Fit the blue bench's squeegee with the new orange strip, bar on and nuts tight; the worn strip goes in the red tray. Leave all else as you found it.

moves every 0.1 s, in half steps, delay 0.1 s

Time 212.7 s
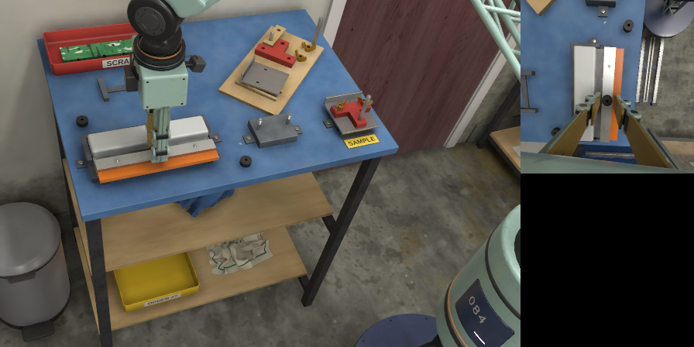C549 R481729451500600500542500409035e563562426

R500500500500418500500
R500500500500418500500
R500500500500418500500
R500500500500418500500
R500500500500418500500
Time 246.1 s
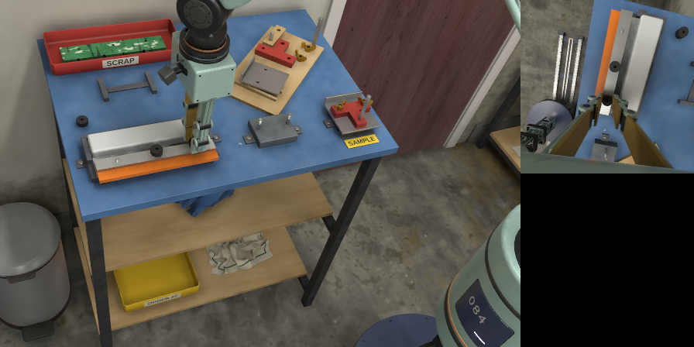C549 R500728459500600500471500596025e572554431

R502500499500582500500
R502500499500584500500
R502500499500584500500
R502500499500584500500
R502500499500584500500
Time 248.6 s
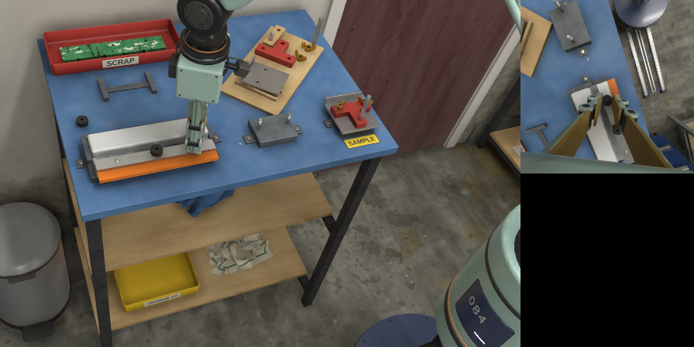C549 R500729458500600501487501401034e572554431

R500500500498480501500
R500500500500458500500
R500500500500440500500
R500500500500426500500
R500500500500418500500
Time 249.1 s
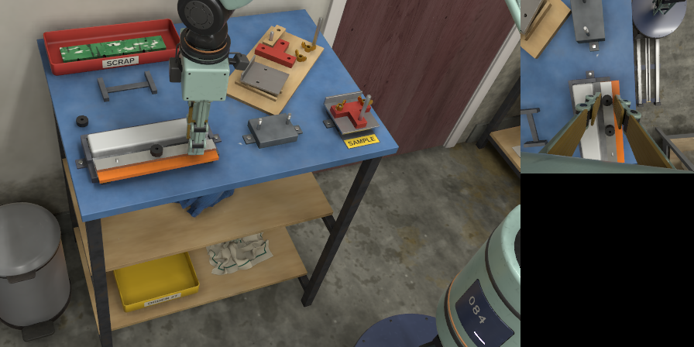C549 R501729459500600500528500404034e572554431

R499500498500416500500
R500500500500416500500
R500500500500416500500
R500500500500416500500
R500500500500418500500
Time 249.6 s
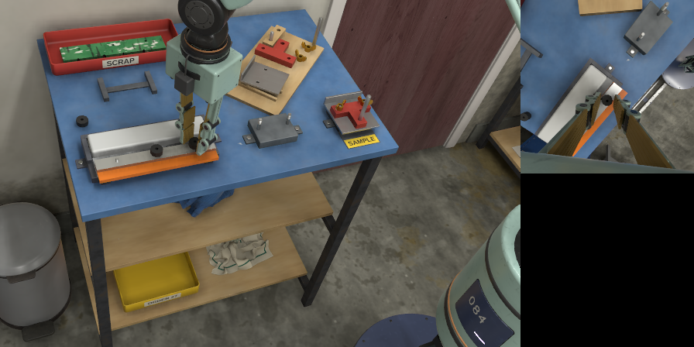C549 R500729458500600500587500451034e572554431

R500500500499418498500
R500500500500416500500
R500502500500416500500
R502500499500416500500
R500500500500416500500
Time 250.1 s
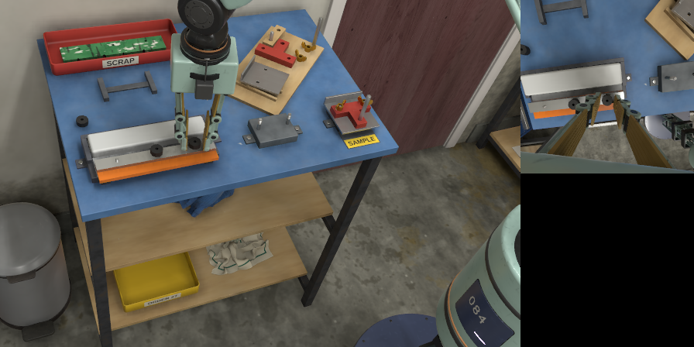C549 R501729458500600500597500526034e572554431

R500500500500418500500
R500500500500418500500
R500500500500416500500
R500500500500416500500
R500500500500416500500
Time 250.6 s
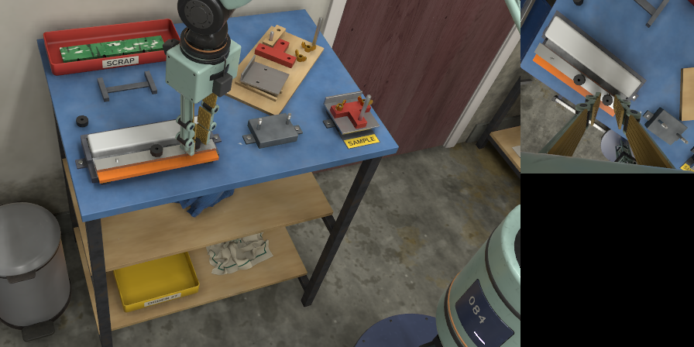C549 R501729458500600500552500586034e572554431

R500500500500418500500
R500500500500418500500
R500500500500416500500
R500500500500416500500
R500500500500418500500
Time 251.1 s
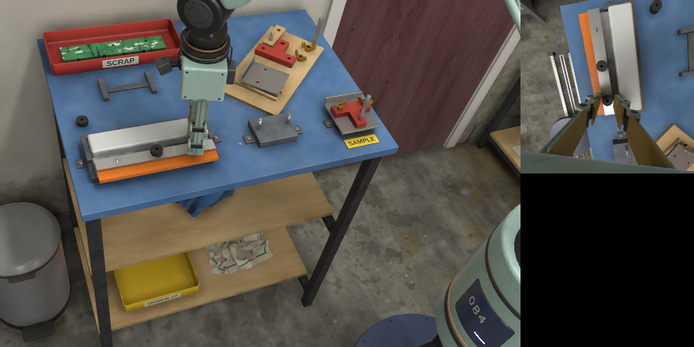C549 R501729458500600500477500597034e572554431

R500500500500418500500
R500500500500416500500
R500500500500416500500
R500500500500416500500
R500500500500418500500
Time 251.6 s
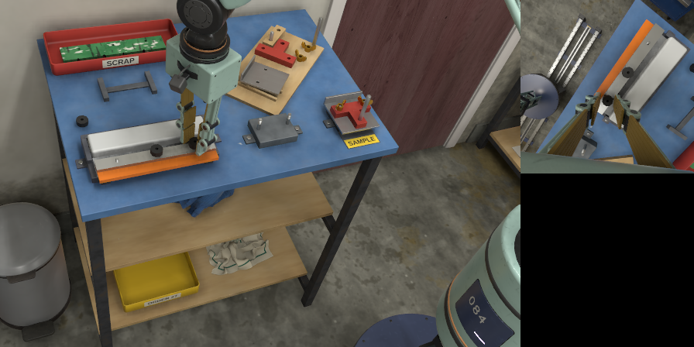C549 R501729458500600500416500554034e572554431

R500500500501418502500
R500500500501416502500
R500500500500416500500
R500500500500416500500
R500500500500418500500
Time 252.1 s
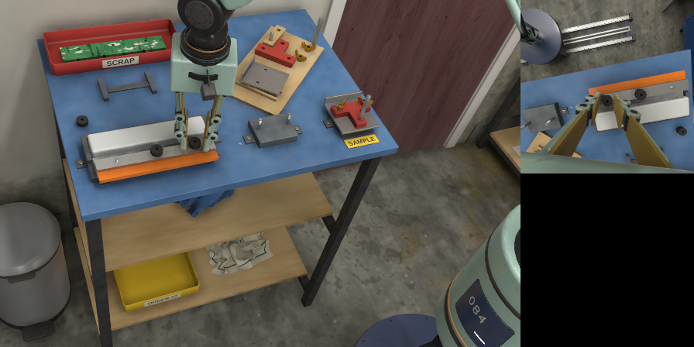C549 R500729458500600500402500480034e572554431

R500500500500418500500
R500500500500420500500
R500500500500426500500
R500500500500440500480
R500500500500462500500
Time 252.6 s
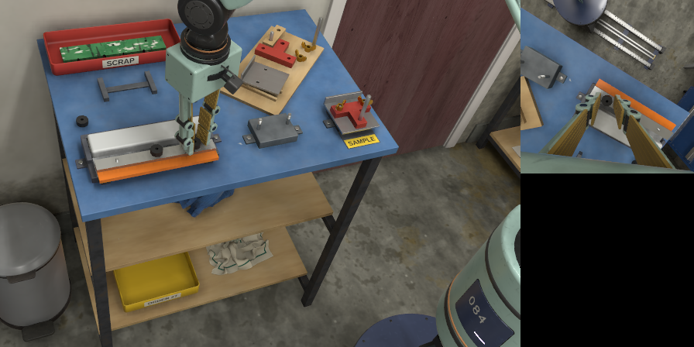C549 R501729458500600500436500423033e572554431

R500500500500480500500
R500500500500492500500
hold
hold
hold
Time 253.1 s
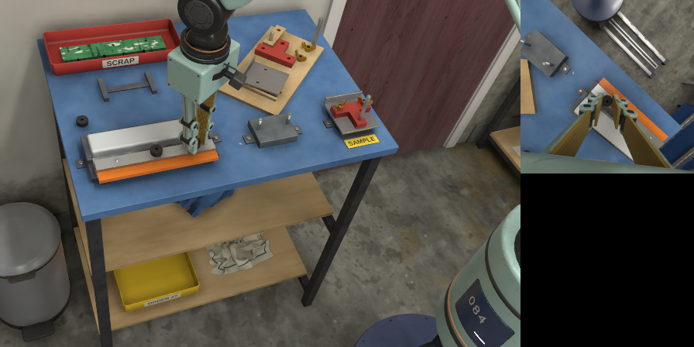C549 R501729458500600500444500417023e572554431

hold
R500500500500508500500
R500500500500520500500
R500500500500538500500
R500500500500556500500
R500500500500572500500
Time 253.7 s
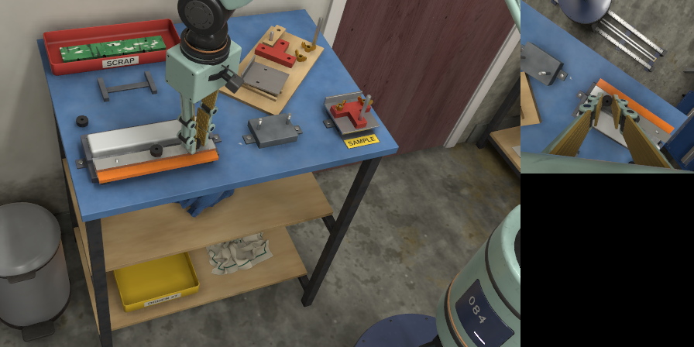C549 R500729458500600500424500435023e572554431

R500500500500580500500
R500500500500584500500
R501500502500584500500
R501500502500582500500
R501500502500584500500
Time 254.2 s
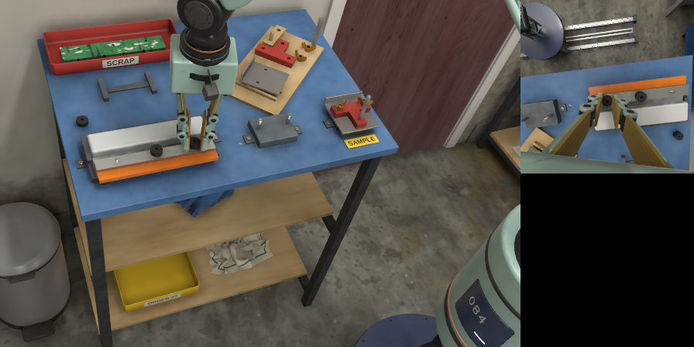C549 R500729459500600500400500504023e572554431

R500500500500584500500
R500500500500584500500
R502500499500582500500
R502500499500584500500
R500500500500584500500
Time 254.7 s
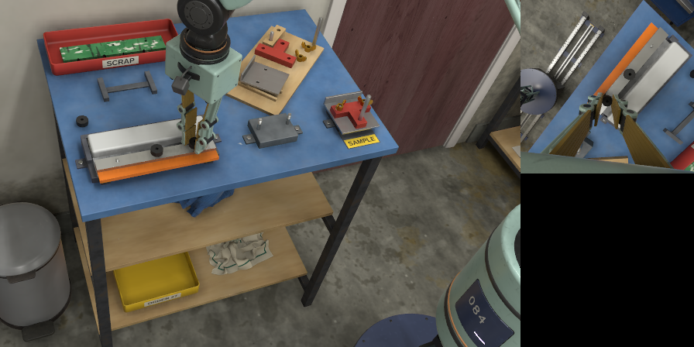C549 R501729459500600500431500573023e572554431

R500500500500584500500
R500500500500584500500
R500500500500582500500
R500500500500582500500
R500500500500584500500
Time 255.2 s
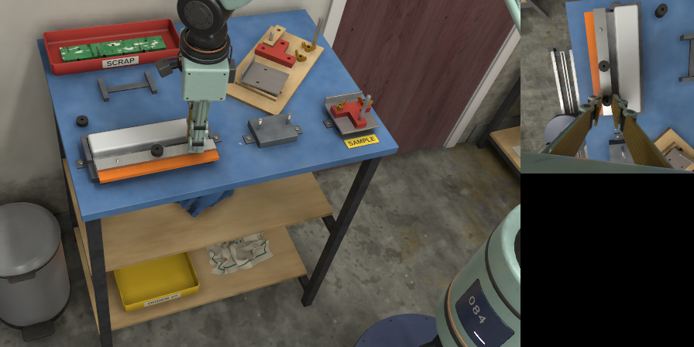C549 R500729459500600500501500600023e572554431

R500500500500584500500
R500500500500584500500
R499500498500584500500
R499500498500584500500
R499500498500582500500
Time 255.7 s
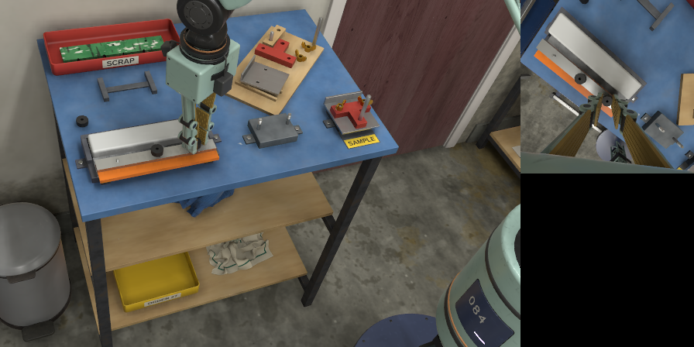C549 R501729459500600500571500571023e572554431

R499500498500584500500
R499500498500584500500
R499500498500584500500
R499500498500582500500
R499500498501582502500
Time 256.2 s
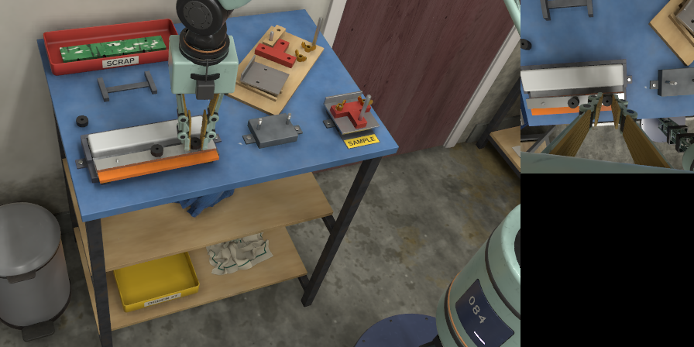C549 R501729459501600500600499502023e572555431

R499500498501584502500
R499500498499584503500
R499500498499584503500
R499500498501584502500
R499500498501584502500
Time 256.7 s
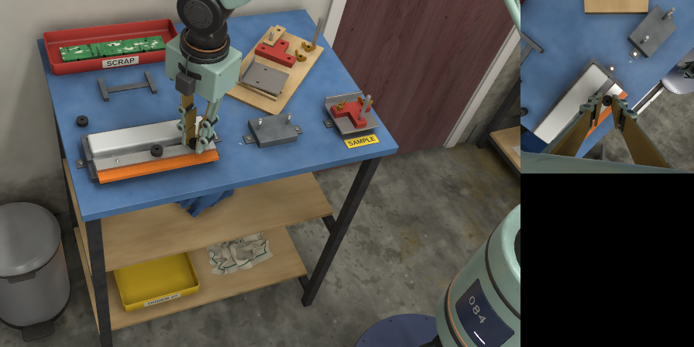C549 R501729459500600500573500432023e572554431

R499500498500584500500
R499500498500584500500
R499500498502580499500
R500500500502574499500
R500500500502564499511
